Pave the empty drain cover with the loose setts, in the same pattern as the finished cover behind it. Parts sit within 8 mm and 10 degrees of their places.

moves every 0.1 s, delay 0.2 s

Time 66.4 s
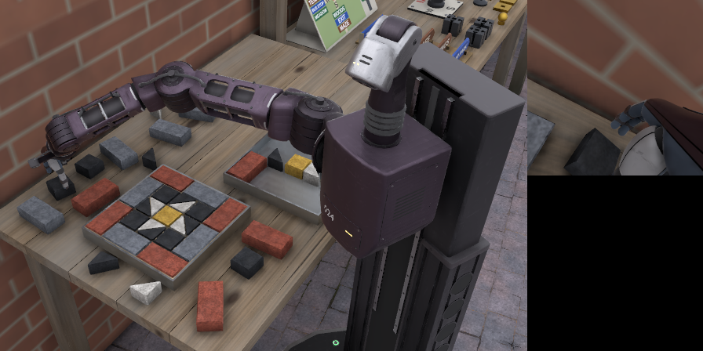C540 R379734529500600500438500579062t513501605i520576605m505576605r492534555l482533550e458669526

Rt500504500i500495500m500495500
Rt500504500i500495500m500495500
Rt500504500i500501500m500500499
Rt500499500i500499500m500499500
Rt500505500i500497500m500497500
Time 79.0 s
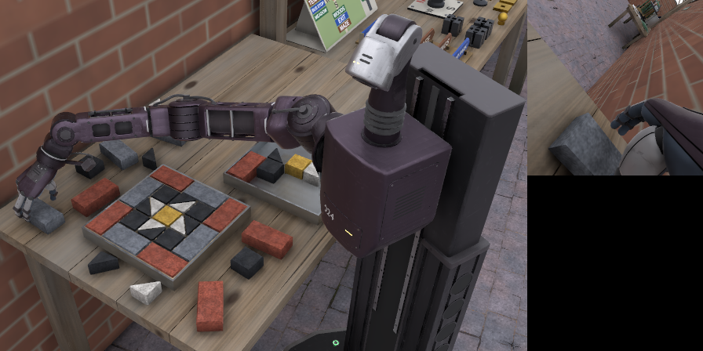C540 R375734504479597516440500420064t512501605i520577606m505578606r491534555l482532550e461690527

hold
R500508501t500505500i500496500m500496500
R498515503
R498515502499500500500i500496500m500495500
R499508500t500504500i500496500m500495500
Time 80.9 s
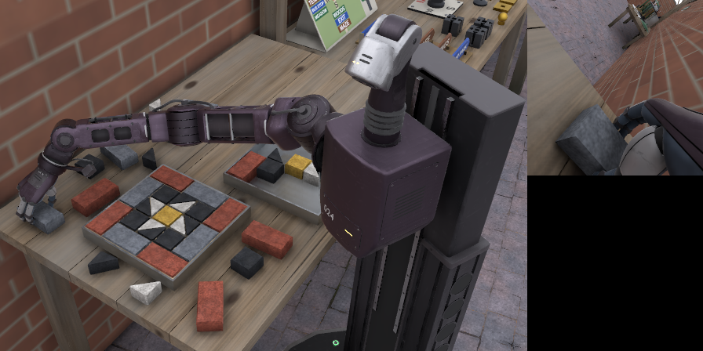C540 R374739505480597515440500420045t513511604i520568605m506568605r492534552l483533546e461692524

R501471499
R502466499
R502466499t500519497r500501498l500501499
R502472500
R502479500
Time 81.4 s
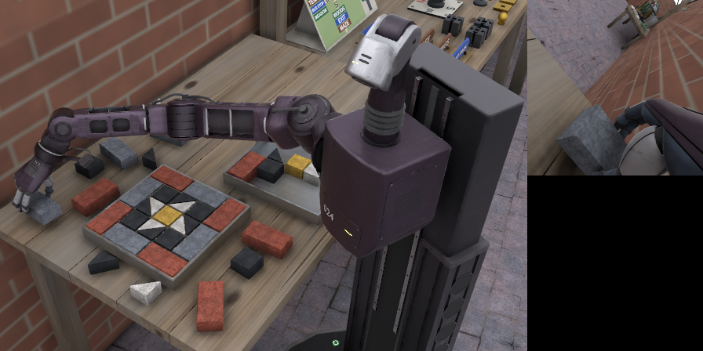C540 R374730505479597515440500420045t513511605i520568605m505568605r492534549l482533544e461689526

R502486500
R502493499
hold
hold
hold
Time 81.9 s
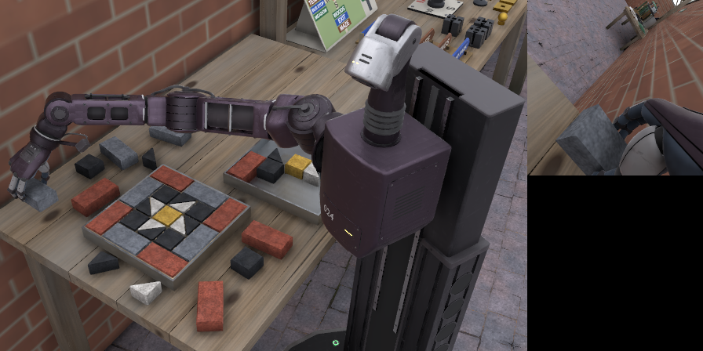C540 R374721505480597515440500420045t513510605i520568605m505568605r492535548l482534543e460685527

B500501499
Rt499519497i500491499m500490498r500501499l500501500 B501507495
B502519488
B505533479
B507546471
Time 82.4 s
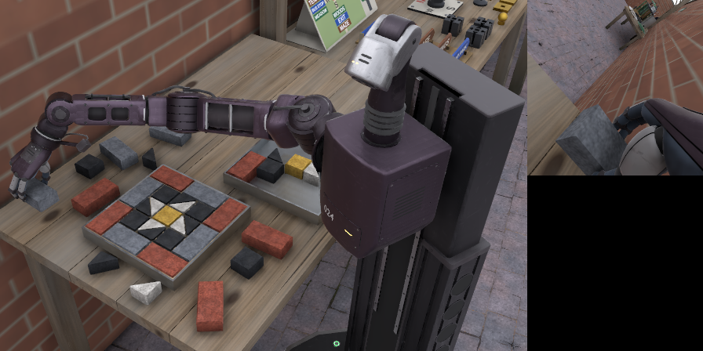C540 R374722505480597515439499420045t513511605i520568605m505568605r492535547l482534543e461685527

B509555465
B509562461
B510564459
B510562460
B510558463
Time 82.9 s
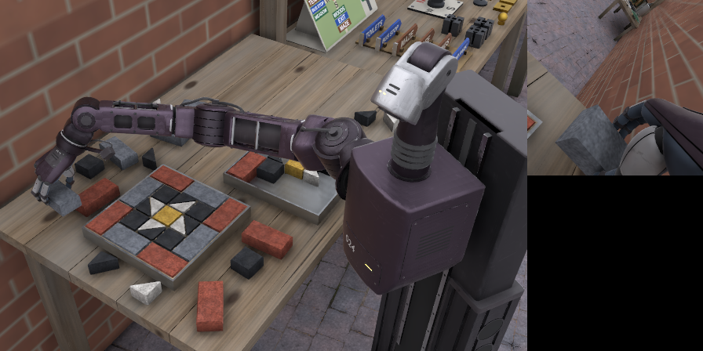C540 R390722501482597517431500428045t512511605i520568605m505568605r492535547l482535543e476685514

B508550468
B506540474
B504528482
B502514491
hold
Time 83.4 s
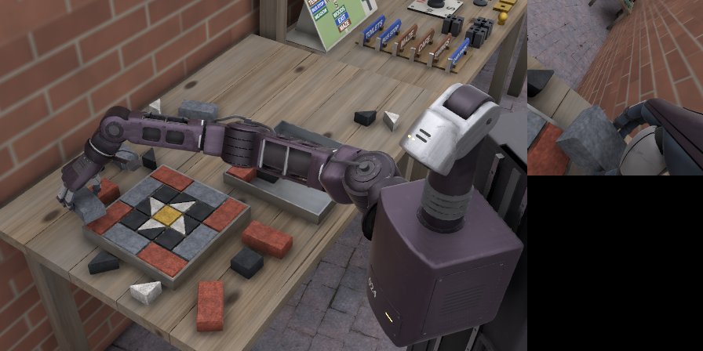C540 R404721496484597520423500437045t512511605i520568605m505568605r492535547l482535543e493685498

hold
hold
hold
hold
hold
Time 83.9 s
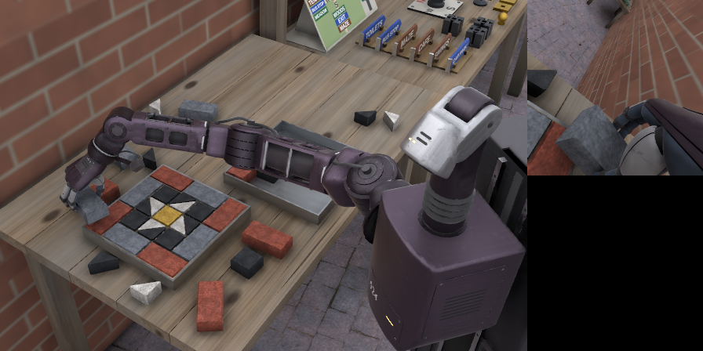C540 R405722496484597519422499437045t512511605i520568605m505568605r492535547l482535543e494685496

hold
R507498503500502500500
R513497507500504500500
R522497514500507500500
R529497519500510500500
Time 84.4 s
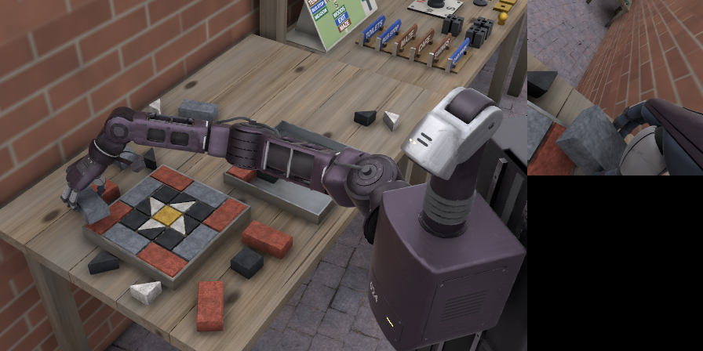C540 R406722497484597520421500439045t512511605i520568605m505568605r492535547l482535543e495685496

R537497525500513501500
R543497528500515500500
R547497531500516500500
R549497532500517500500
R550497533500517500500t501519497r500501500
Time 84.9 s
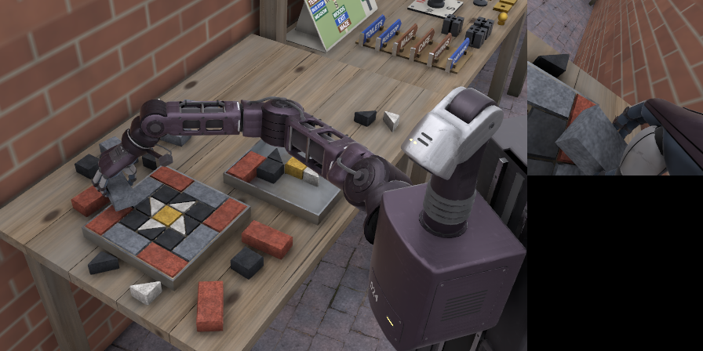C540 R423722508488597523410500456045t512511605i520568605m505568605r492535547l482535543e512682511

R550497533500517499500
R549497534500518499500e533452504
R549498534500518500500
R548498534500518500500
R548498534500517500500
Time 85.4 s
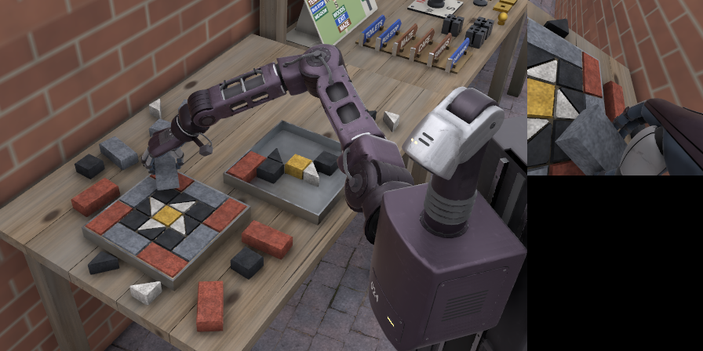C540 R448721525496597526401500485045t512511605i520568605m505568605r492536547l482535543e533656519

R548497533500517499500
R549498533500518499500
R549498533500518499500
R548498533500518500500
R548498534501518500500
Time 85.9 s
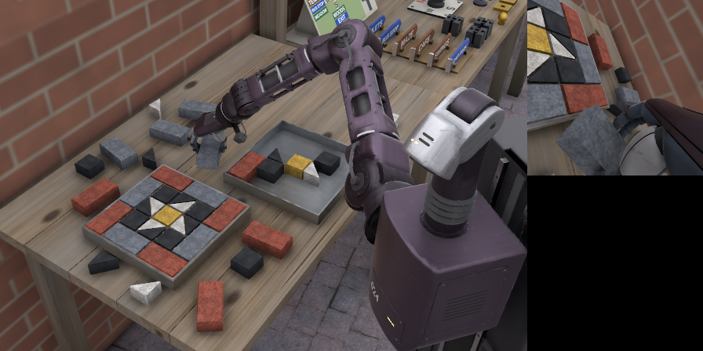C540 R473721542504597525401500515045t512511605i520568605m505568605r492536547l482535543e547641517

R547499533501517499500
R545500531501516499500
R541502528500515500500
R534506523500513500500
R526510517500510499500
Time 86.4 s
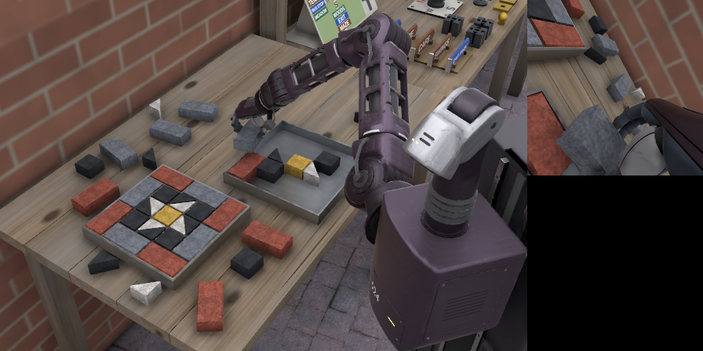C540 R497722559511597523410500543045t512511605i520568605m505568605r492536547l482535543e560638515

R515512510501508499500
R507511504501505499500
hold
R500500498500501500500
hold
